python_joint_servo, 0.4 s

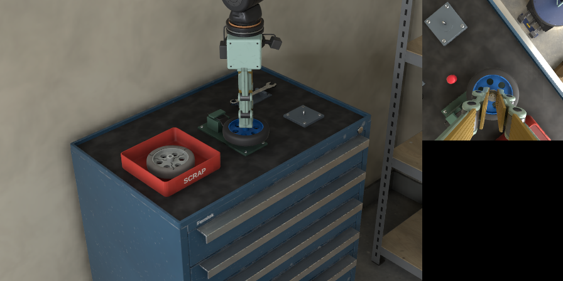R joints -10 44 81 0 55 146, 912 150 85, 0 0 -100, -69 72 0, 16. Torso joints 152. Camera -209 1211 1001, 65 -54 -54, -66 -75 -3
arm.servo_j([-0.169, 0.769, 1.412, -0.003, 0.964, 2.548])
arm.gripper.move(0.016)
torso.move(0.152)

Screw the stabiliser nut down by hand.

arm.servo_j([-0.170, 0.761, 1.405, -0.004, 0.978, 2.544])
arm.gripper.move(0.023)
